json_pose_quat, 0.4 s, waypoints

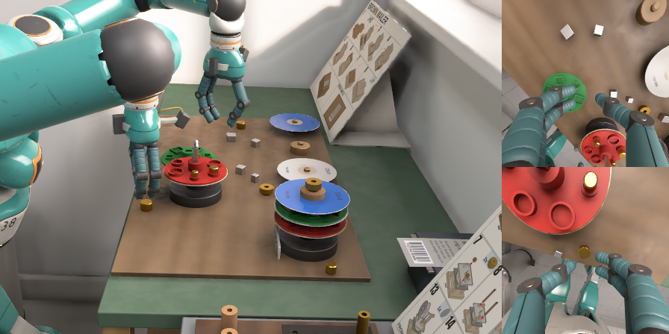R 332 84 62, 0 0 -100, 45 -90 0, 28, tips 0 -23 146, 12 22 147, -12 22 146. L 444 324 108, -1 3 -100, 88 -48 -3, 28, tips 0 23 145, 12 -22 147, -12 -22 147. Base. Camera 571 -882 567, -5 90 -43, 100 7 5
{"right": {"position": [0.332, 0.084, 0.062], "rotation": [0.001, 0.973, 0.229, -0.002], "gripper": 0.028, "thumb": [0.000, -0.023, 0.146], "index": [0.012, 0.022, 0.147], "middle": [-0.012, 0.022, 0.146]}, "left": {"position": [0.444, 0.324, 0.108], "rotation": [0.016, -0.861, -0.509, -0.002], "gripper": 0.028, "thumb": [0.000, 0.023, 0.145], "index": [0.012, -0.022, 0.147], "middle": [-0.012, -0.022, 0.147]}, "base": [0.000, 0.000, 0.000]}

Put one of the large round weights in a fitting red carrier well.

{"right": {"position": [0.332, 0.085, 0.061], "rotation": [-0.001, 0.973, 0.229, -0.001]}, "left": {"position": [0.463, 0.482, 0.067], "rotation": [0.002, -0.861, -0.509, 0.000]}}
